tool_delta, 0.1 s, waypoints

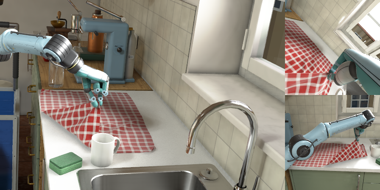R -106 550 1394, 20 98 -3, 88 -17 44, 0, tips 17 46 149, 20 62 150, 8 53 74, -12 51 67, -26 50 61. Camera 711, 4 34 94, 99 -11 0

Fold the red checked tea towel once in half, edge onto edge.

R512580562500499500500t501514496i502487495m500500501r500500500l501499501
